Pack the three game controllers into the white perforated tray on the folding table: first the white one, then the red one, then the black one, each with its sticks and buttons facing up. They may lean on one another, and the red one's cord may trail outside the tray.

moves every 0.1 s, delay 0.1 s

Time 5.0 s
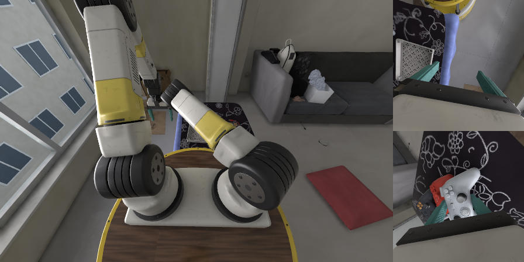C548 R561697396530583548457556429068e482574363 L446648407500600500400500502110e450508355

R500499500500500500490
hold
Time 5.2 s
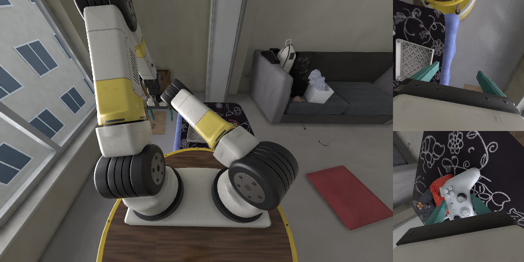C548 R561697396530583548457556429068e483574363 L446648407500600500400500502110e450508355

hold
hold
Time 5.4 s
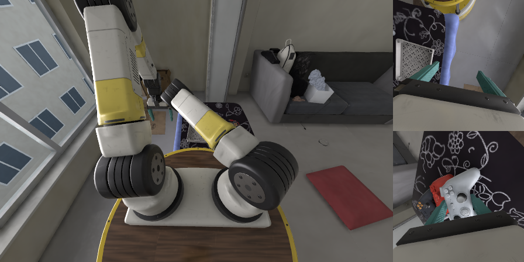C548 R561697396530583547457556429068e483574363 L446648407500600500400500502110e450508355

hold
R500494498
R499486496
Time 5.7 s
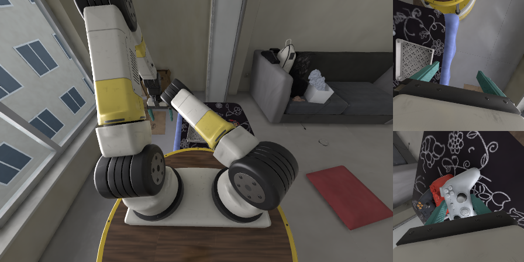C548 R561697396530583547457556429068e482574363 L446648407500600500400500502110e450508355

R496474493499498500500e498475496
R492466495497495501500e500462496
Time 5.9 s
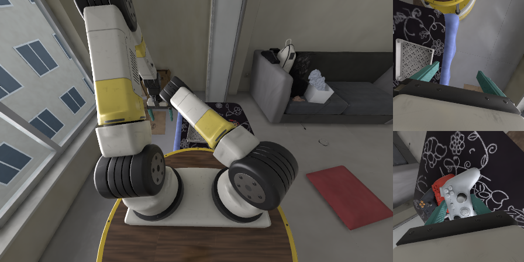C548 R560693395530583547458556429068e482571363 L446648407500600500400500502110e450508355

R483471510495494502500
R475482527494494502500
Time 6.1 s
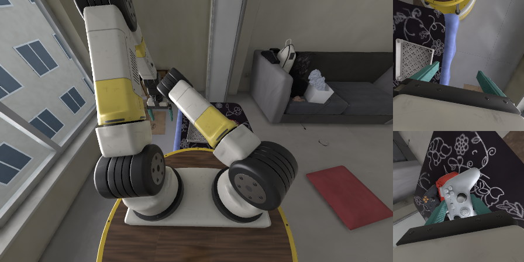C548 R557685395527585546460553425068e482563361 L446648407500600500400500502110e450508355

R472491537494494501500
R471497540495493501500
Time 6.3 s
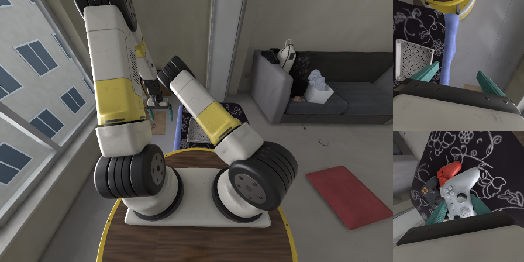C548 R551683403524587543463549421068e484554361 L446648407500600500400500502110e450508355

R471499540496493502500
R471499540496494502500
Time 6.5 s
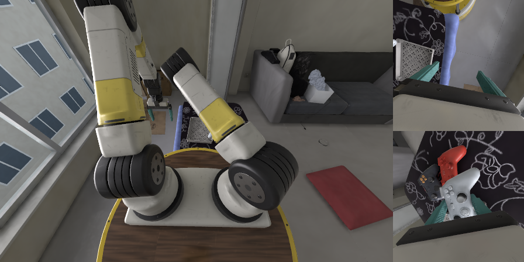C548 R545683412521589541468546417068e488548362 L446648407500600500400500502110e450508355

R471498540495493502500
R471498540495492502500
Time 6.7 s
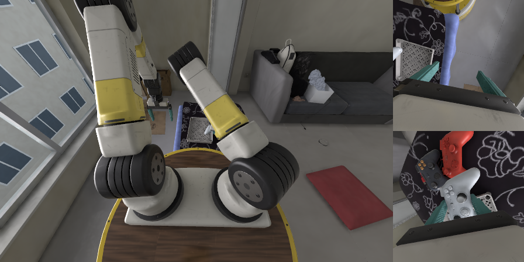C548 R538683421518591538471542414068e494544364 L446648407500600500400500502110e450508355

R471499541495492503500
R470499540495492503500
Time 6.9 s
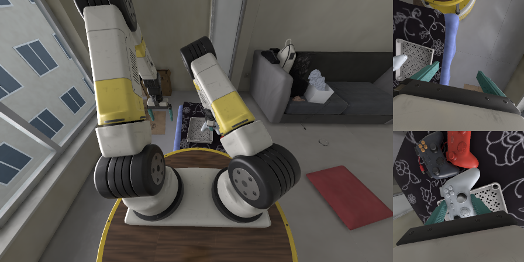C548 R531683430514593535476538411068e503541368 L446648407500600500400500502110e450508355

R471498541496491503500
R471499540496491504500
